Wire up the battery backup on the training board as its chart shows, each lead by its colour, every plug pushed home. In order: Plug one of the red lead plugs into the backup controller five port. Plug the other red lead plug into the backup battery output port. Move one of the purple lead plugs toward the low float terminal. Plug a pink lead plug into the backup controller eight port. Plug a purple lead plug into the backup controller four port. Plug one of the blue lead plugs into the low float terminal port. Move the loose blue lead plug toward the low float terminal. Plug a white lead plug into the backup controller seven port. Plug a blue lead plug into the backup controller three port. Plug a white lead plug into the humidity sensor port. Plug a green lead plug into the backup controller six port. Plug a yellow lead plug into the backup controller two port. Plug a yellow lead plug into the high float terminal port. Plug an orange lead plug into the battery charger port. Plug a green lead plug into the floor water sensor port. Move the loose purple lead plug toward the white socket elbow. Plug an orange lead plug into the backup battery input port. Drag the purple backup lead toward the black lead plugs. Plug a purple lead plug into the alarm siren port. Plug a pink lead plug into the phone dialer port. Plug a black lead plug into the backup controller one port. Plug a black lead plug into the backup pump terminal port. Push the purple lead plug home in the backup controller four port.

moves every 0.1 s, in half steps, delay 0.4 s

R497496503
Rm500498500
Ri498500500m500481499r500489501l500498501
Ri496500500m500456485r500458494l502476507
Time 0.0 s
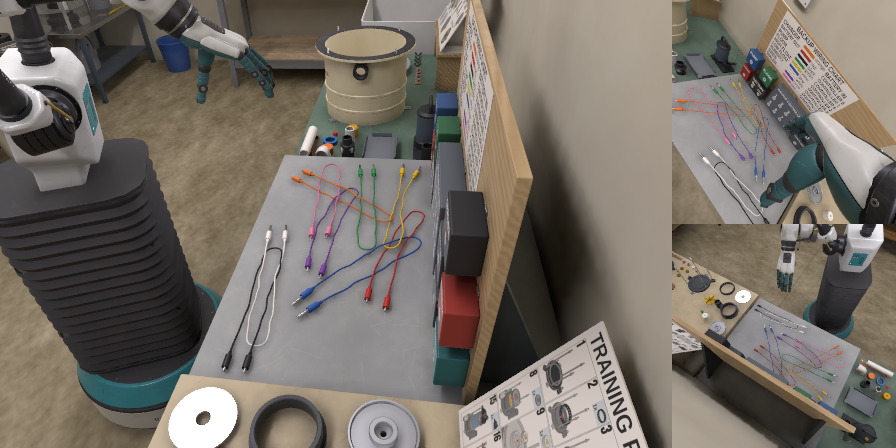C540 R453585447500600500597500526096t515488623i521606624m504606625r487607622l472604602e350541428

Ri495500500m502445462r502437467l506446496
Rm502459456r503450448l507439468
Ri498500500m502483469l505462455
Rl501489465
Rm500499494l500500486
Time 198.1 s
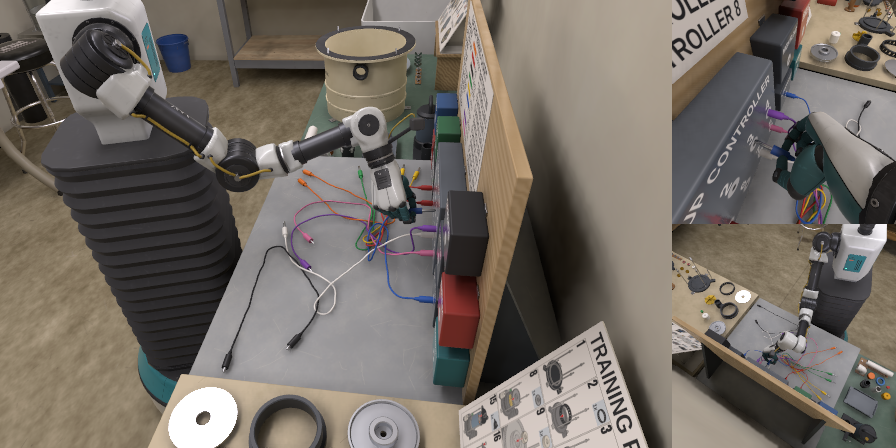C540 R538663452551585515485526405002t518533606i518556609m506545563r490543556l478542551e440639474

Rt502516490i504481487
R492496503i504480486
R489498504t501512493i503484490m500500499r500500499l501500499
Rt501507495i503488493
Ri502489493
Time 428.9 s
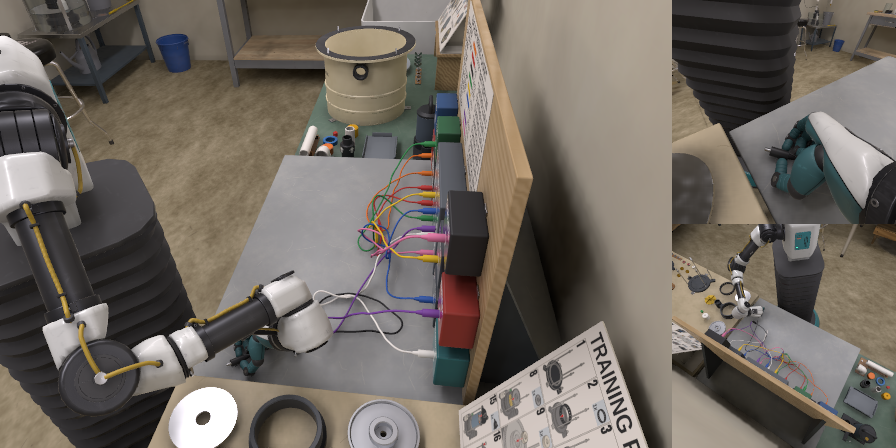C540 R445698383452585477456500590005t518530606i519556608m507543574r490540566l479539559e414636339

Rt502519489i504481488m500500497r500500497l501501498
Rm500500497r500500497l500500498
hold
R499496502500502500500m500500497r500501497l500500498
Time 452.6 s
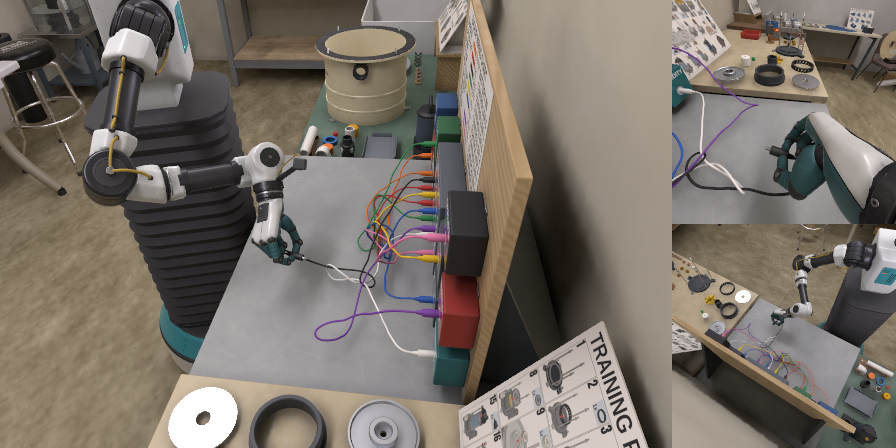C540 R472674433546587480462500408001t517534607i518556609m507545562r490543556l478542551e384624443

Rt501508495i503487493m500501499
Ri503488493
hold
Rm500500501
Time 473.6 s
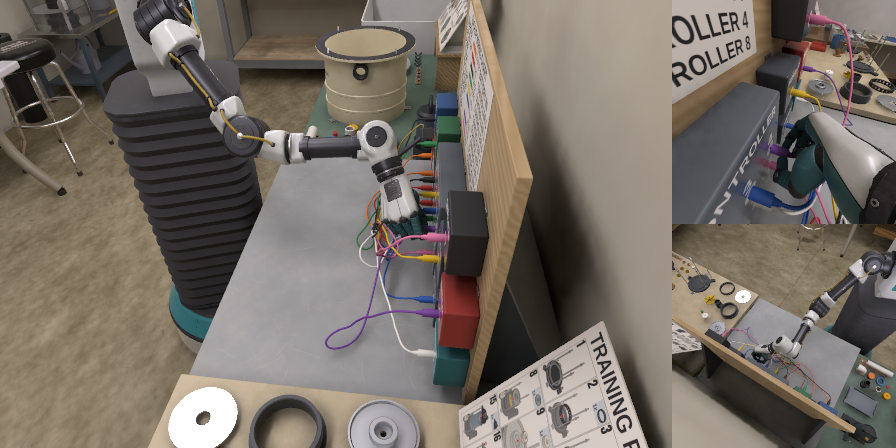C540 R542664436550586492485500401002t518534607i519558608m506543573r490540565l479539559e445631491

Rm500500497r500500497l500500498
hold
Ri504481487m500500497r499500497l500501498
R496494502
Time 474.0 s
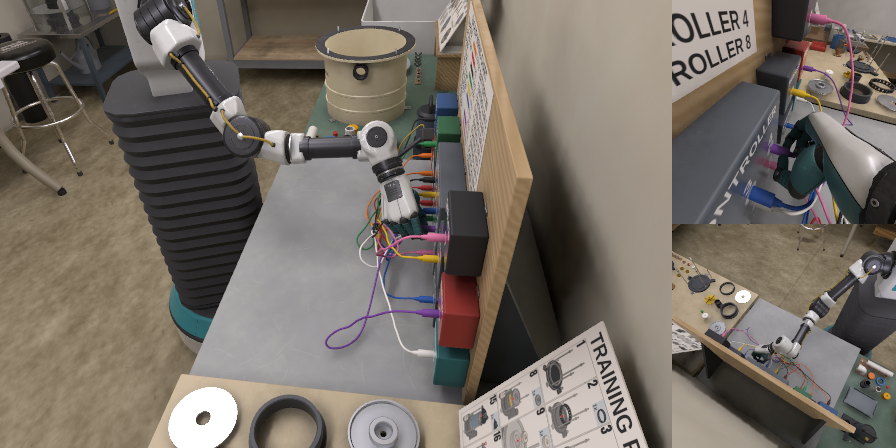C540 R542664436550586492485500401000t518535606i519557608m506543569r491540561l479540555e445631491

Rm500500497r500501498l500501498
hold
hold
R496492505m500501499r499501499l500501499
R499492507
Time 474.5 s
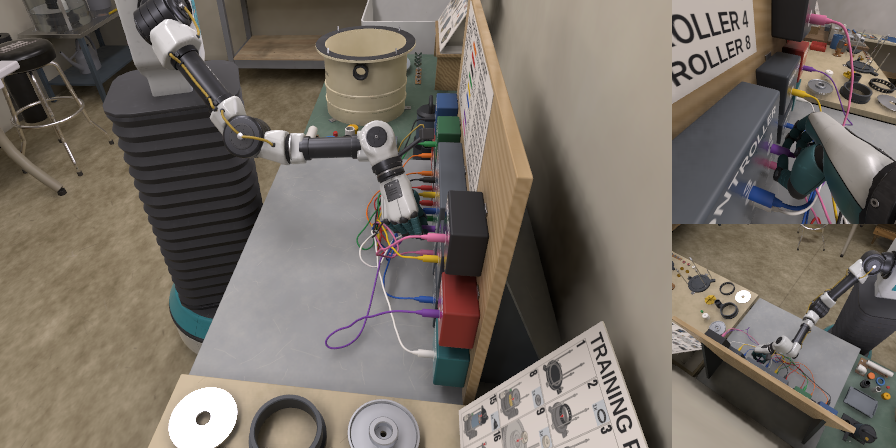C540 R542664436550586492485500401000t518535606i519557608m506543565r490540558l479541553e445631491

R502492507
R506492505m500501500r500502499
R510492504
R513492503
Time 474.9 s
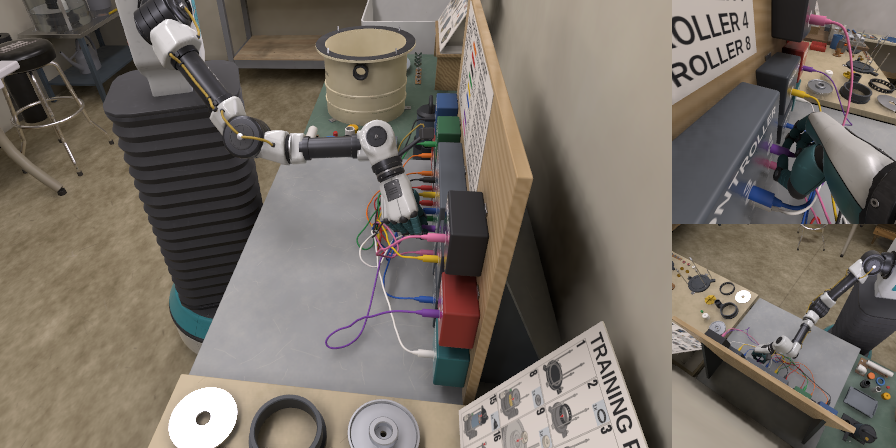C540 R542663436550586492485500401000t518535606i519557608m506544563r490541557l478542551e445631491

R517492502
R519494503
hold
R514492505
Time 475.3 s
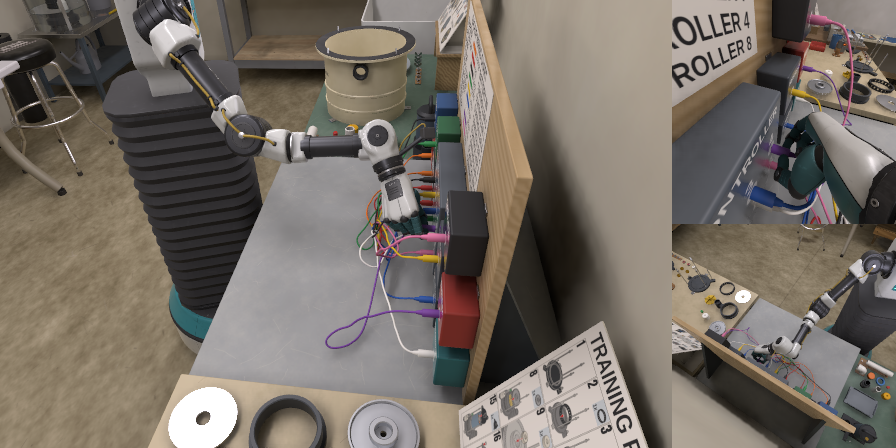C540 R542663436550586492484500401001t517535606i518557608m506545563r490543556l478542551e446631492

hold
hold
R503492503500500500500t502509495i502489494
R493492502t501500500i500499500
R493492502t500498500i500502500
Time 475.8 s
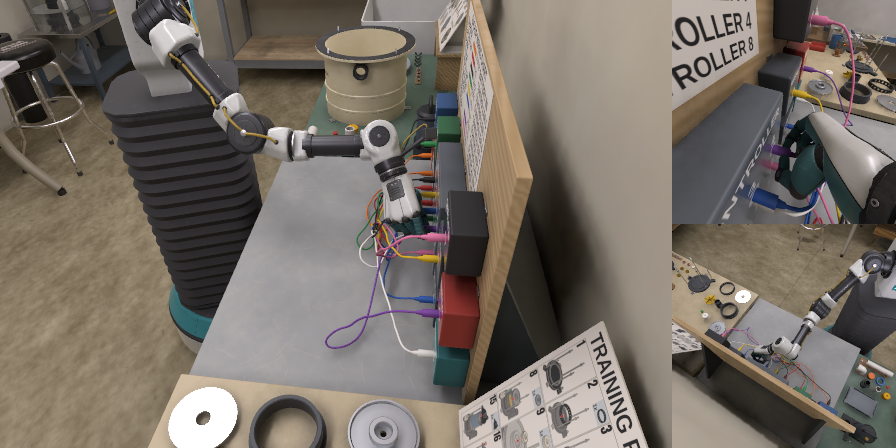C540 R543663435550586492484500401001t516536605i518557608m506545563r490543556l478542551e447630493

R492492503t500496500i500503500
R489492504t499490500i499511499m500499503r500499502l500499501
R486486504t498479505i497524502m500499507r500496503l501497503
R473470506t498484506i497521505m500498507r500499505l500499504
R458452508500500503500t498488505i498512505m500499507r500499504l500499503
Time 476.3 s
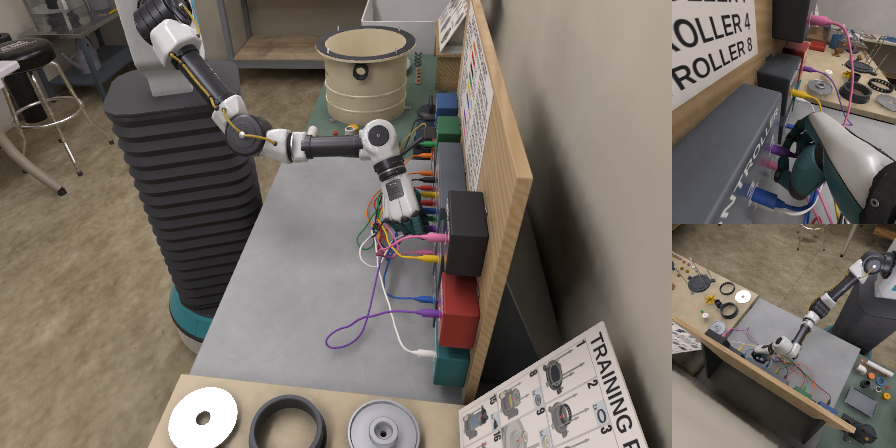C540 R543663436550586492484500401003t516534606i518559609m506545563r490543556l478542551e446631491

R439430515500498506500r500501505l501499506
R425418528504496511500i500499501m500500503r500499505
R414414547504492520500t501499500i500499500
R412418561504490525500r500500502
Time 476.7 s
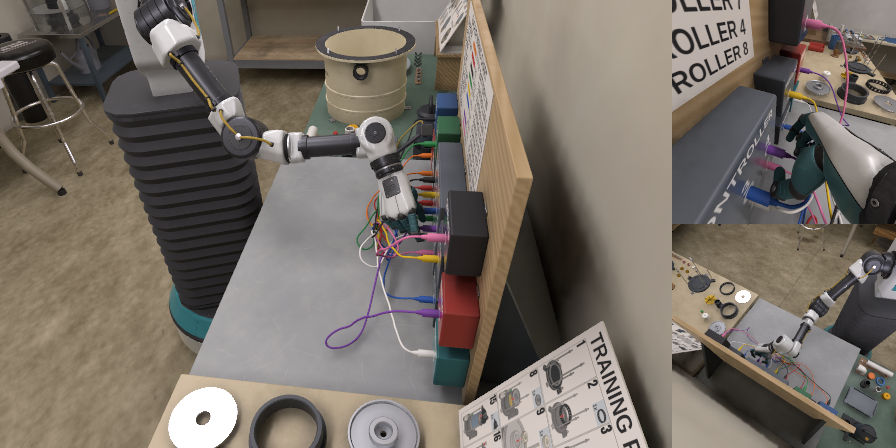C540 R540661436550586492484500401031t515516610i516580611m506544569r490540559l478540553e443631489

R420432560504490525500t501500500r500500501
R431442554504490522500
R445454542504492520500
R462466534502494515500e478356438
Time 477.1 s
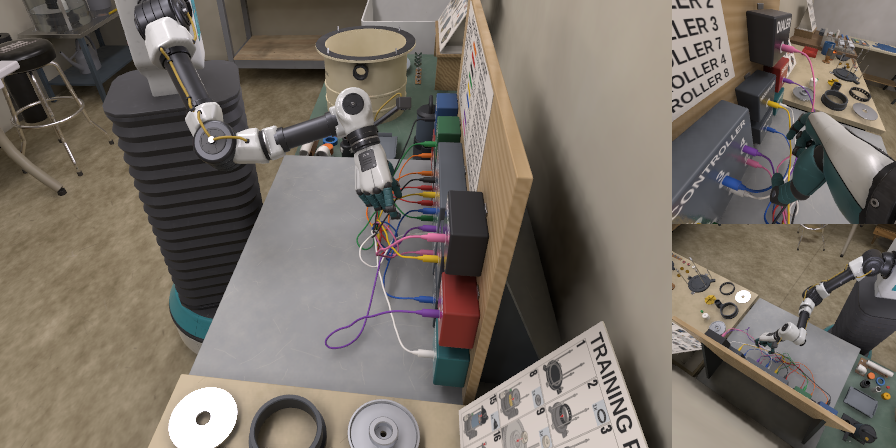C540 R526646441544590494486500401036t514511612i515582614m506543574r490540565l479539559e430627474

R476478527502498513500e491418471
R488486519e500476494
hold
hold
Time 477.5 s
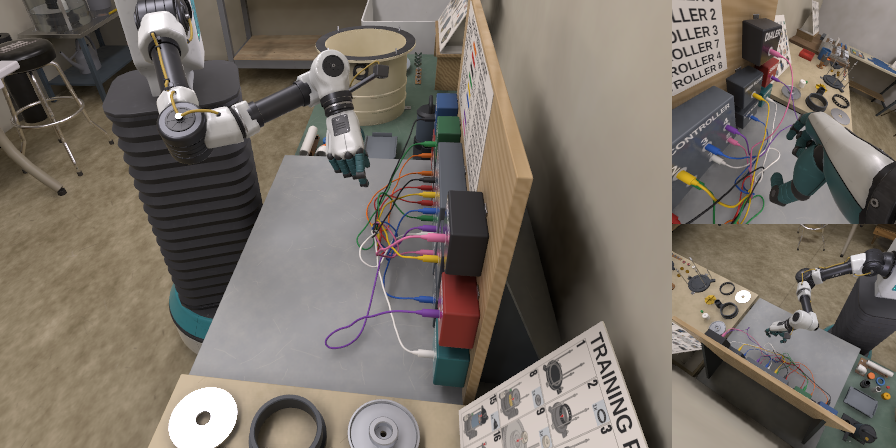C540 R511635452531595497493500400036t515511612i515582614m506543574r490540566l479539559e421607459

hold
hold
R500496503
hold
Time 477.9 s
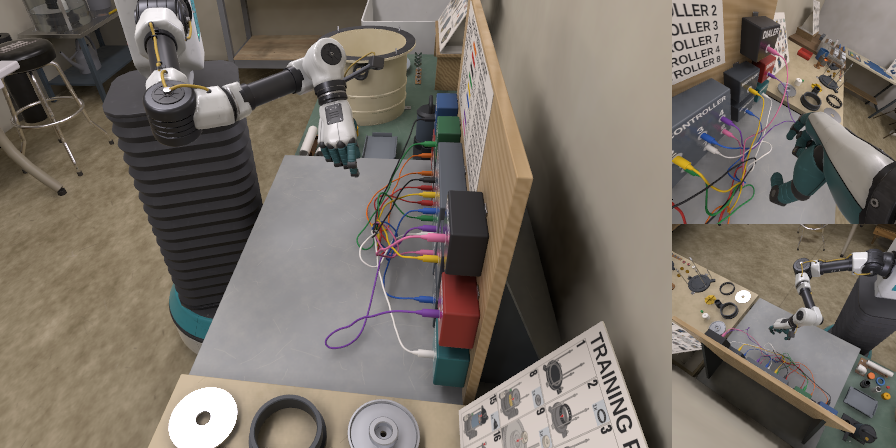C540 R507632455526597498494500400036t515511612i515582614m506543574r490540566l479539559e420597455

hold
hold
hold
hold
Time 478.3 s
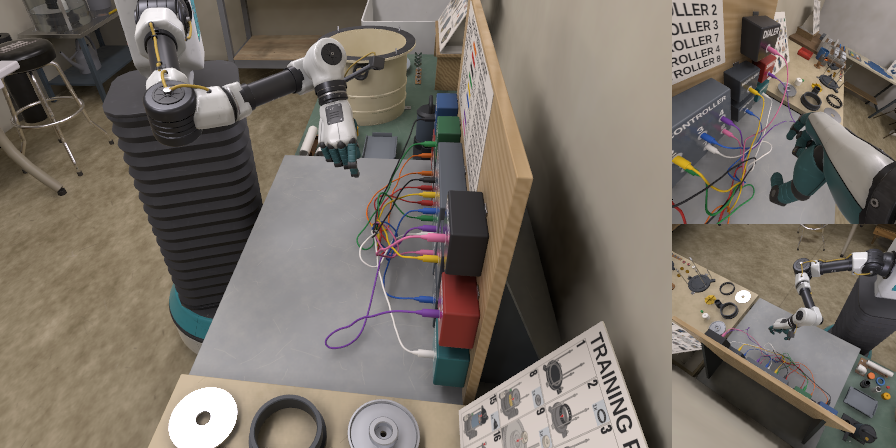C540 R507632455525597499494500400036t515511612i515582614m506543574r490540566l479539559e420597455

hold
hold
hold
hold
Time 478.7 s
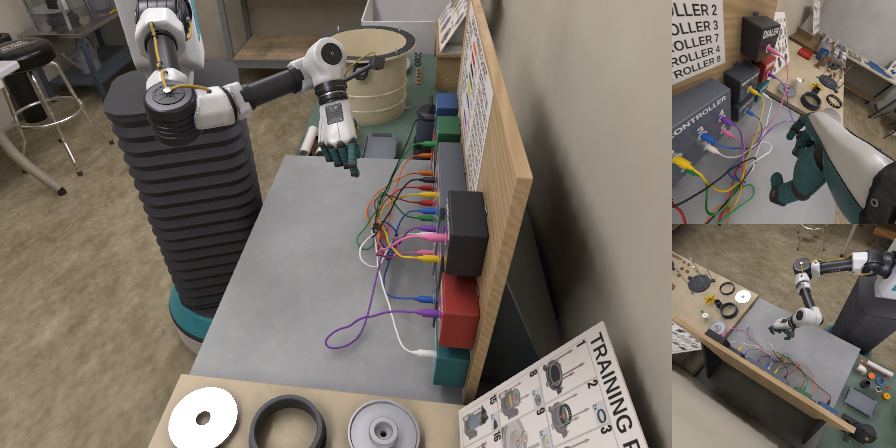C540 R507632455525597499494500400036t515511612i515582614m506543574r490540566l479539559e420597455

done
